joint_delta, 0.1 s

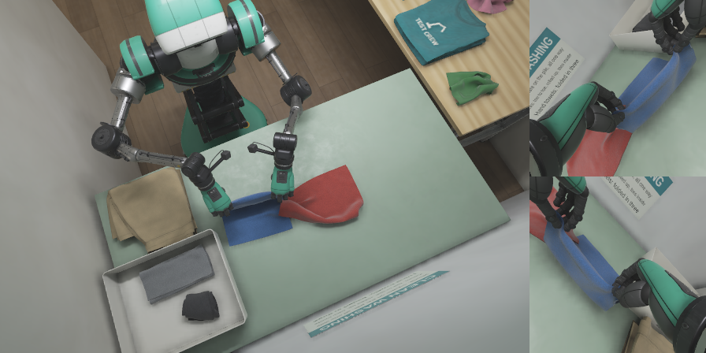R joints 102 40 -74 93 62 -73 42, 656 -114 115, 5 2 -100, 98 20 5, 0, tips 17 48 121, 19 60 127, 3 54 123, -12 51 122, -27 53 109. L joints 80 18 -37 80 45 -85 10, 683 68 116, 4 -3 -100, -89 46 -5, 0, tips 18 -44 122, 23 -60 126, 4 -58 125, -13 -53 122, -28 -55 109. Torso joints 135. Base. Camera 924 -56 1206, -27 9 -96, 39 92 -2

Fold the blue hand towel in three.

R503494502483502500489500t503523486i501476490m502494497r500500500l500500500 L511492499480498504495500t502473486i497520492m501510495r500500500l500500500 B500500500
